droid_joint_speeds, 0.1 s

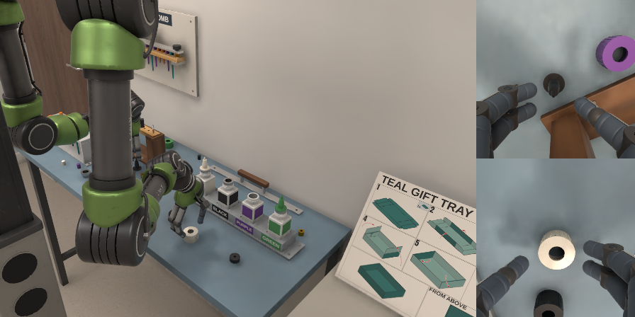R joints -37 -23 106 -30 -54 -130, 333 -85 49, 0 0 -100, -100 3 0, 56, tips 0 -37 146, 12 37 147, -12 36 147. L joints 10 -7 97 -31 -64 -126, 446 340 71, 0 0 -100, 54 84 0, 38, tips 0 28 145, 12 -28 147, -12 -27 146. Torso joints 816. Base. Camera -260 -781 804, 65 57 -50, 67 -74 3

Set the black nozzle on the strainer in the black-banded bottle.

[0.00, 0.00, 0.00, 0.00, 0.00, 0.00, 0.55, 0.000, 0.000, 0.000, 0.000, 0.000, 0.000, 0.000, 0.000, 0.000, 0.01, 0.01, -0.13, -0.02, 0.10, 0.06, 0.70, 0.000, -0.015, 0.000, 0.000, 0.024, 0.000, 0.000, 0.009, 0.001, -0.001, 0.000, 0.000, 0.00]
